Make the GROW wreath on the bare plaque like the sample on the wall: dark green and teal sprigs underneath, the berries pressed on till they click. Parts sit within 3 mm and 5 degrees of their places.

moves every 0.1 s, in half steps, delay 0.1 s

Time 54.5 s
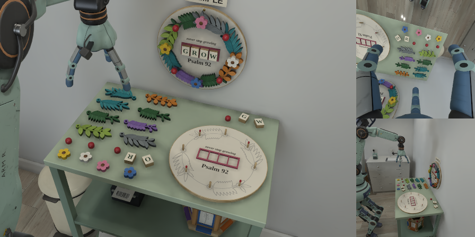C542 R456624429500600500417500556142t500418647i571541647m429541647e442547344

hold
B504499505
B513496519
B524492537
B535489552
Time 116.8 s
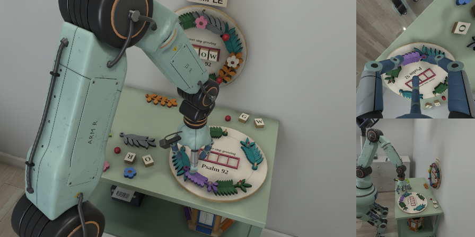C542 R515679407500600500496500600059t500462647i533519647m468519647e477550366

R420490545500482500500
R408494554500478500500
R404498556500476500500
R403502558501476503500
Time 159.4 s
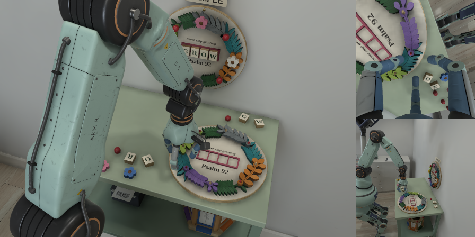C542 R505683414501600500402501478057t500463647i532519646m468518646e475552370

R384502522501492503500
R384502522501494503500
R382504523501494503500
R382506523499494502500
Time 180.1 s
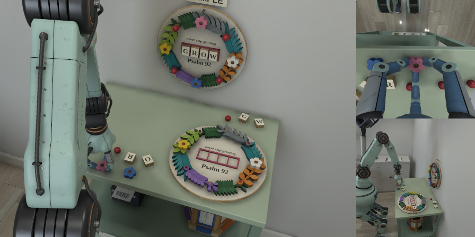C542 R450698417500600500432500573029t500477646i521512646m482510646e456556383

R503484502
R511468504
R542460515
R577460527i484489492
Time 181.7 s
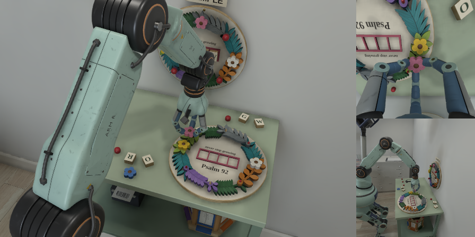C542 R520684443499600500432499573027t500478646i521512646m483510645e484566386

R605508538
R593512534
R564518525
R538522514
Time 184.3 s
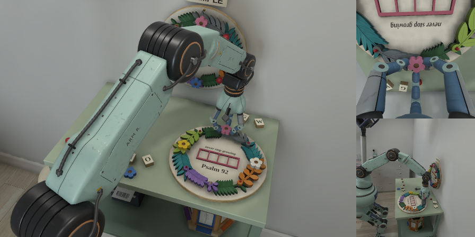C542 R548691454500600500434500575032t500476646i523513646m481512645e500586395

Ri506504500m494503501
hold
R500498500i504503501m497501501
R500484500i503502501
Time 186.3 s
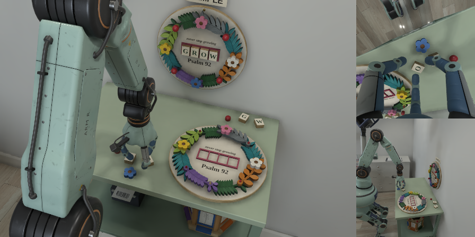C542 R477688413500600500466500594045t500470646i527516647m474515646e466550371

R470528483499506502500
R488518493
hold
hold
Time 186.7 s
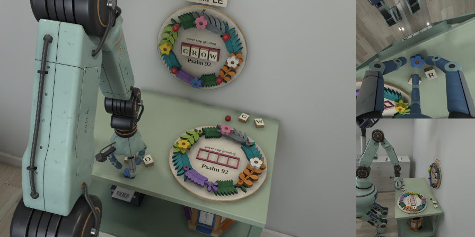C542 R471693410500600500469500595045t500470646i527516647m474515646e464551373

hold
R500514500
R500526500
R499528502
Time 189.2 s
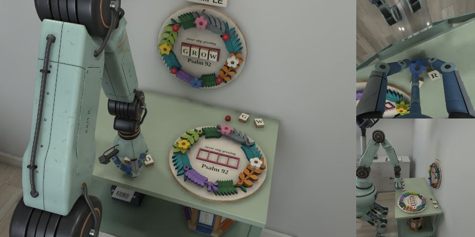C542 R475693409500600500469500595027t500480645i520511646m480510646e465552374

R598470477
R605480476
R609484477
R610490475499498497500
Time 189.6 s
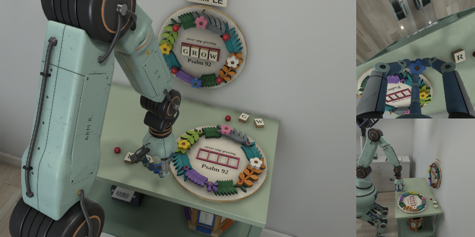C542 R497687404499600500469499595027t500480645i520511646m480510646e471549367

R611494473
R606500475
R600506478
R580512483
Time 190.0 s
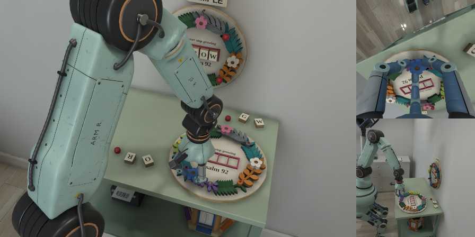C542 R520686399499600500468499595027t500480645i520511646m480510646e480551366

R550518489
R522518494
R508510498
hold
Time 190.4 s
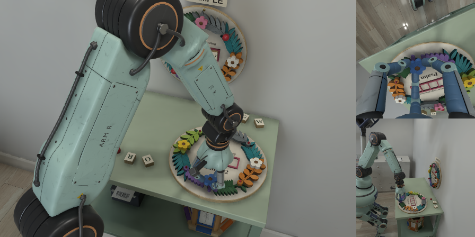C542 R530689397500600500468500595027t500480645i520511646m480510646e488555368

hold
R500498500m516493492
R502498501
R502500501
R500504500
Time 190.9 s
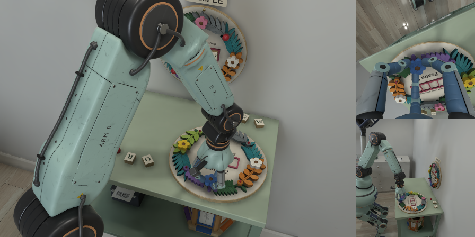C542 R530689397500600500468500595027t500480645i520511646m481511646e488555368

R500508500
R500508500
R500508500
R500510500
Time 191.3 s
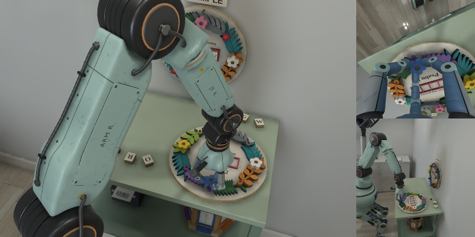C542 R530690397500600500468500595027t500480645i520511646m481511646e489556369

hold
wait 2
Rt500507497i488495495m512495495
Rt500502499i496498498m504498498
Rt500499500i501500500m499501500
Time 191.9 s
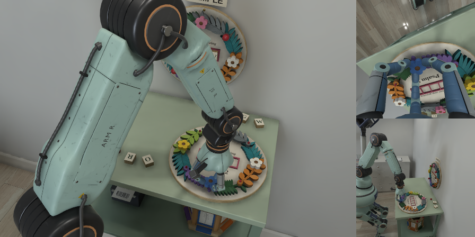C542 R530691397500600500468500595027t500480645i520511646m481511646e489557369

Rt500497500i503502500m497502500
Rt500497500
hold
R500498500
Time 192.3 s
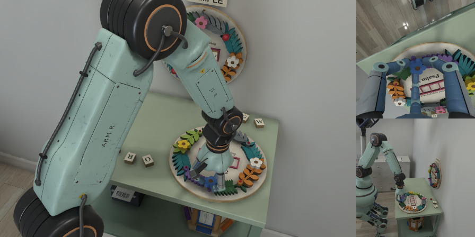C542 R530691397500600500468500595033t500477645i523512646m478512646e489557369

R497482501i501501500
R491466504t500498500
R459464520502502501500t500497501i501501501m499501501
R423470539500504500500
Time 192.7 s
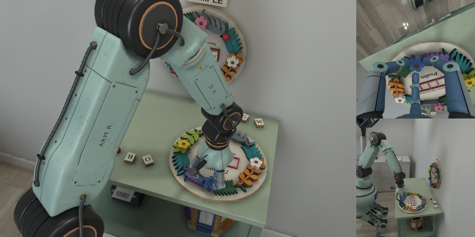C542 R530687398500600500468500595035t500475645i524513646m477513646e487555368

R403482551500504500500t500498501
R394492555500504500500
R391496556500506500500
R391500556501506503500
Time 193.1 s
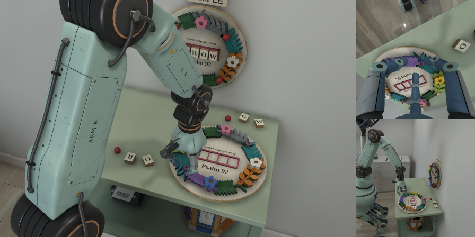C542 R510683407501600500471500596039t500473647i524514647m476514647e475550367

R394504555501504503500
R390508557501504503500
R391512556501504503500
R392514554501504503500
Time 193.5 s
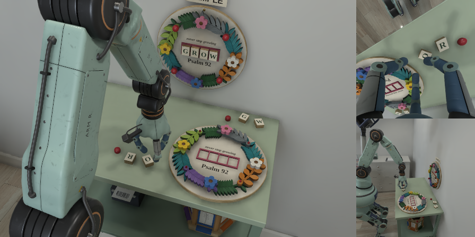C542 R486683419501600500475500597039t500473647i524514647m476514647e467550371

R399520553501504503500
R409526548502504501500
R433532534
R461530520501502503500
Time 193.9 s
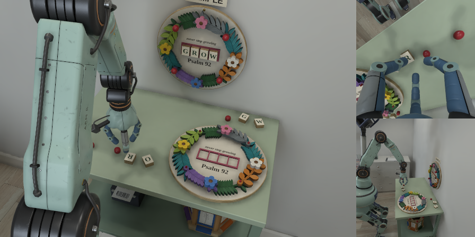C542 R464688430501600500478500597039t500473647i524514647m476514647e461554379

R485520510
hold
hold
hold
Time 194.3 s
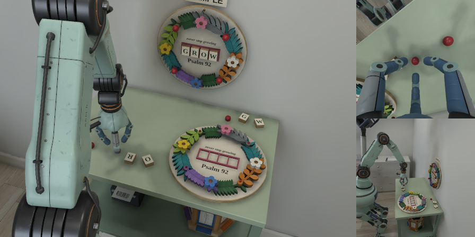C542 R458692433500600500478500598039t500473647i524514647m476514647e459557384

R502514501t500502499i497499499m503498499
R502526501t500505498i493496497m507496497
R502528501t500501500i498499499m502499499
R501526498t500504499i495497498m505497498
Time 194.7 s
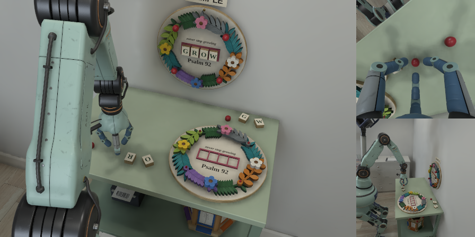C542 R459695433500600500478500598034t500474646i522513646m479512646e459559386

R500516500t500506498i492496497m508495497
R500506500t500500501i500500501m500500501
Rt500502500i497498500m503498500
Rt500498501i503502502m497502502
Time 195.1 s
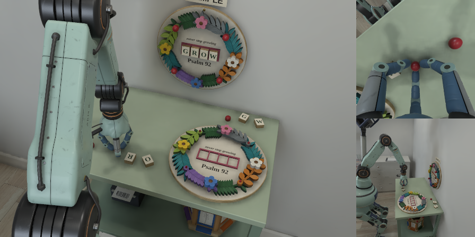C542 R459698433500600500479500598021t500479644i516509644m485509644e460561388

Rt500503501i499499502m501499502
Rm501499502
Rt500503501i498499501m502499501
Rt500504500i496498500m504498500
Rt500505500i496498500m505497500
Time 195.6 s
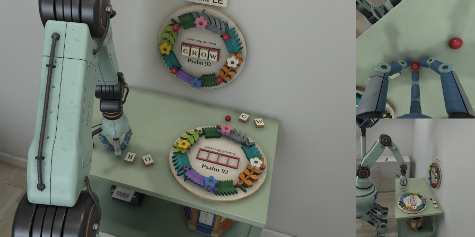C542 R459698433500600500478500598022t500480647i517510647m484509647e460561388

Rt500505500i496498500
Rt500502499i497498498m503498498
Rt500505497i492495495m508496495
Rt500509495i488493493m512493492
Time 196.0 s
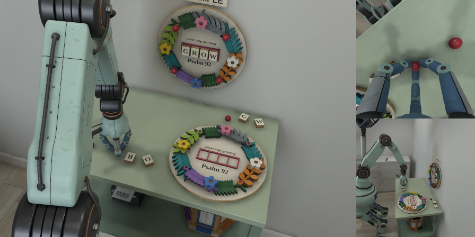C542 R459698433500600500479500598017t500483647i515509647m486508648e460560388

Ri488493493m512493493
R500496500i488494494
R502484501
R508470502
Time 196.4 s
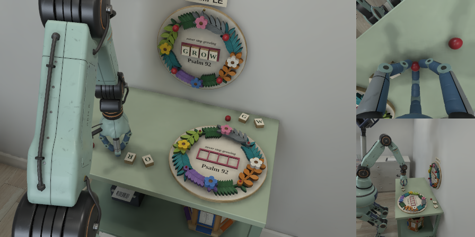C542 R459698433500600500478500598015t500483646i514508646m487507646e460560388

R533460507
R562456516
R586462523
R596472524
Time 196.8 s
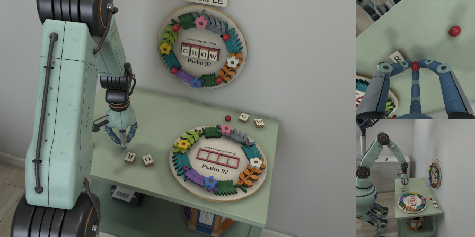C542 R466690435500600500478500598015t500483646i514508646m487507646e462557383

R604478526
R604484526
R603488528
R603492528
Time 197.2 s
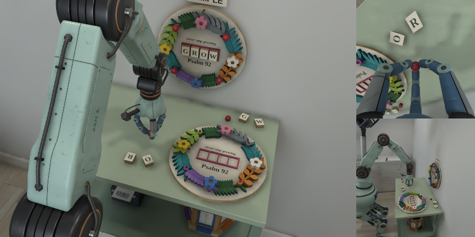C542 R488685441499600500478500598015t500483646i514508646m487507646e471559384

R603496525499500497500
R603500525
R598504525
R588510524
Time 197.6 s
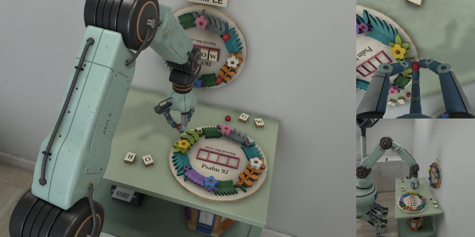C542 R511684447500600499478500598015t500483646i514508646m487507646e480565388

R560518515t500509495m510493494
R532520509
R511512504
R502504501
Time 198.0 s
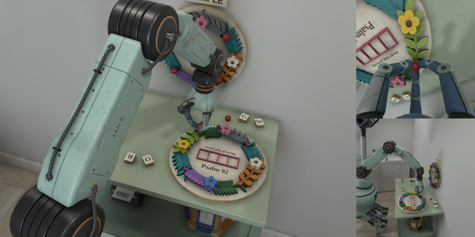C542 R525687451500600499478500598015t500483646i514508646m487507646e488572392

hold
hold
R500502500
R499506502
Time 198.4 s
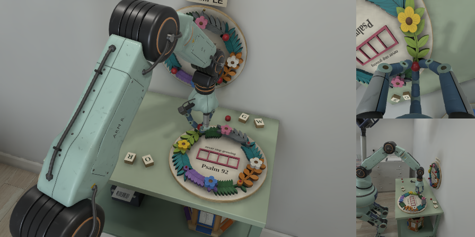C542 R525688451500600500478500598015t500483646i514508646m487507646e488573392

R499508502
R500508500
R501506498
R500508500
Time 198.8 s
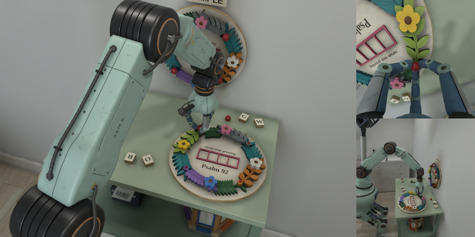C542 R525689451500600500478500598015t500483646i514508646m487507646e488573392

R500508500
R500508500
hold
hold
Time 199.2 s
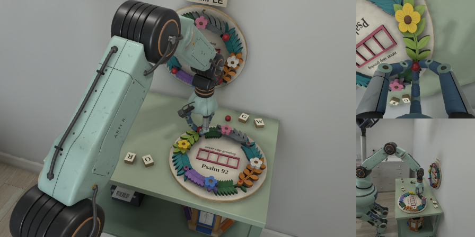C542 R525691451500600500478500598015t500484646i514508646m487507646e489574393

hold
Rt500504498i494496497m505496497
Rt500499500i499500500m501500500
Rt500498500i502501500m498501500
Rt500496500i504502500m497502500
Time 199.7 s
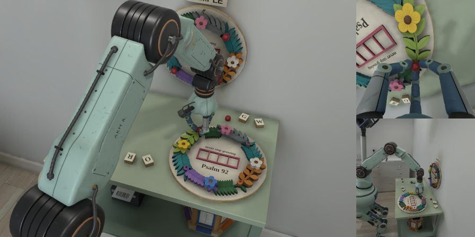C542 R525691451500600500478500598017t500482646i514509646m486508646e489574393

Rt500494500i506503500m493504500
Ri506503500m493504500
Rm495503500
Ri502501500
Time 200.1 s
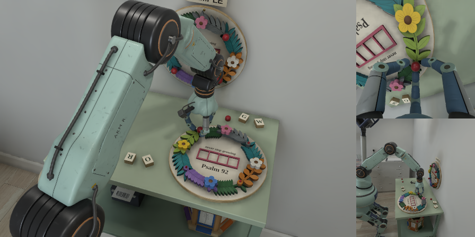C542 R525691451500600500478500598030t500476646i520511646m480511646e489574393

hold
hold
R500496500
R500486500
R500480500t500500501
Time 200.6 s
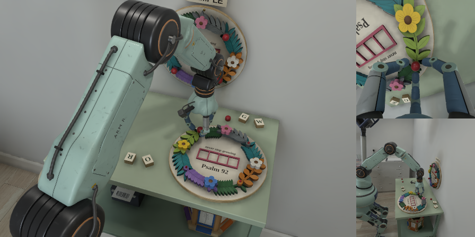C542 R525690451500600500478500598032t500476646i521512646m479512646e489574393

R499478497
R499482497
hold
hold
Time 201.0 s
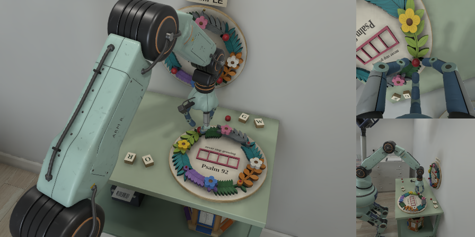C542 R525686451500600500478500598032t500476647i521512646m479512646e488572391

hold
Rt500506500i496498500m504498500
hold
hold
Rt500506500i496498500m504498500
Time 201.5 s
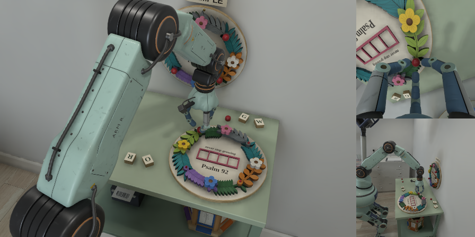C542 R525686451500600500478500598026t500480647i519511646m481511646e488572391

Rt500505500i496498500m504498500
Rt500505500i496498500m504498500
Rt500506500i496498500m504498500
Rt500506500i496498500m504498500
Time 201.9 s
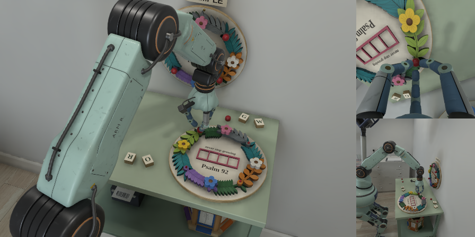C542 R525686451500600500478500598016t500486647i515509646m485509646e488572391

Rt500506500i496498500m504498500
Rt500506500i496497500m504497500
Ri496497500m504497500
Ri496497500m504497500
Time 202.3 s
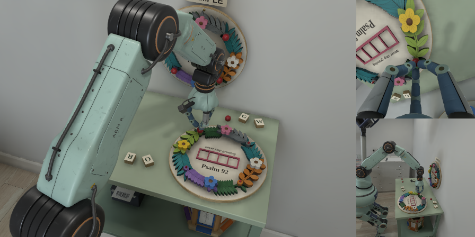C542 R525686451500600500478500598005t500493647i511506647m489507647e488572391

Ri496497500m505497500
Ri495497500m505497500
R502504501t500503498i497498498m503498498
R502508501t500506497i494497496m506497496
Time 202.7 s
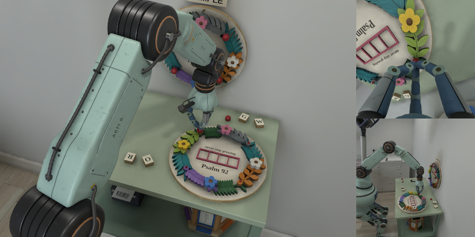C542 R525686451500600500478500598000t500494648i508505648m492505648e488572391

R500512500t500506497
R500514500t500509496i491495495m508495495
R500520500
R500524500
